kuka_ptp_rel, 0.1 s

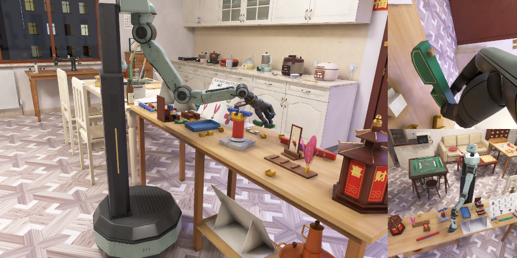R joints 28 28 74 13 -53 -70, 748 -326 70, 27 -56 -78, 90 43 0, 4, tips 21 39 148, 21 71 149, 8 53 79, -13 50 70. Torso joints 630. Base. Camera -231 -1714 556, 32 89 -31, 94 -33 2

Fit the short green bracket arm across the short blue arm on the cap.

PTP_REL {A1 -0.27, A2 -0.88, A3 4.27, A4 -4.55, A5 -3.07, A6 5.83}
GRIP(0.0)
